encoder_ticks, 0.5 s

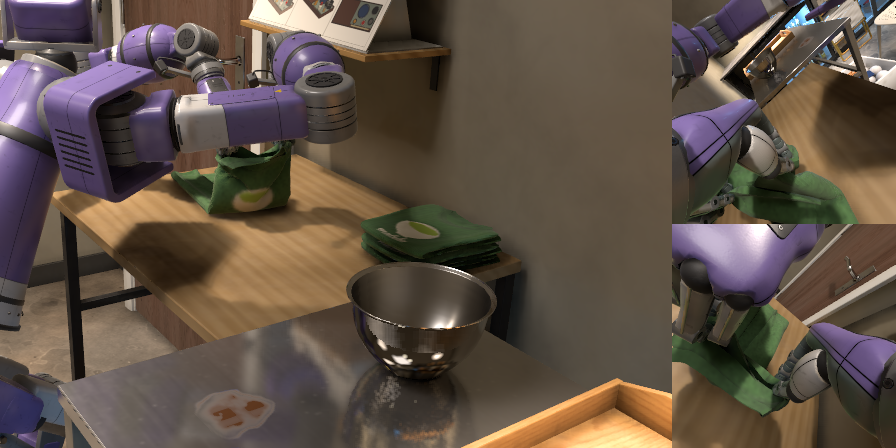R joints 137 56 -91 110 93 -64 -9, 530 -154 146, 13 -18 -98, 48 87 -10, 0, tips 15 36 125, 20 50 125, 5 51 126, -13 47 122. L joints 117 21 -70 101 108 -71 -39, 419 -96 146, 4 -12 -99, 44 89 -10, 0, tips 13 -37 125, 17 -51 125, 4 -52 125, -12 -47 122. Torso joints 306. Base. Camera -787 -1171 628, 78 51 -36, 57 -82 5
3604,2681,1010,3305,3109,1322,1943,0,15,36,125,20,50,125,5,51,126,-13,47,122,3378,2287,1250,3197,3282,1237,1600,0,13,-37,125,17,-51,125,4,-52,125,-12,-47,122,306,0,0,2048

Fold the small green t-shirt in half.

3632,2476,982,3178,3060,1269,2030,0,18,61,115,19,36,119,5,42,122,-13,48,122,3326,2396,1320,3160,3368,1182,1449,0,18,-61,115,19,-37,120,5,-45,122,-12,-48,122,306,0,0,2048
